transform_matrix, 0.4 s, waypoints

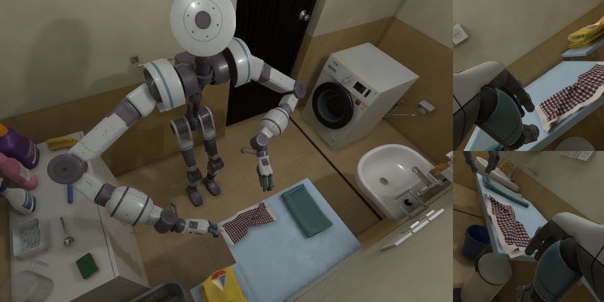R 558 -278 838, 23 27 -94, 59 73 35, 60, tips 21 18 153, 30 98 155, 5 99 154. L 526 111 891, 46 -16 -87, -83 26 -49, 24, tips 21 -36 153, 30 -80 154, 6 -81 154. Base. Camera 851 -450 2055, -45 36 -82, 55 83 6
right matrix: -0.776 0.588 0.229 0.558 0.631 0.728 0.269 -0.278 -0.009 0.353 -0.936 0.838; gripper: 0.060; thumb: 0.021 0.018 0.153; index: 0.030 0.098 0.155; middle: 0.005 0.099 0.154
left matrix: -0.301 -0.833 0.464 0.526 -0.953 0.256 -0.160 0.111 0.014 -0.490 -0.871 0.891; gripper: 0.024; thumb: 0.021 -0.036 0.153; index: 0.030 -0.080 0.154; middle: 0.006 -0.081 0.154
base: 0.000 0.000 0.000

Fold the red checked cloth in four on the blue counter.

right matrix: -0.898 0.411 0.157 0.584 0.434 0.766 0.474 -0.288 0.075 0.494 -0.866 0.810; gripper: 0.061; index: 0.030 0.099 0.155; middle: 0.006 0.099 0.154
left matrix: -0.301 -0.833 0.464 0.527 -0.954 0.256 -0.159 0.111 0.014 -0.491 -0.871 0.890; index: 0.030 -0.081 0.154
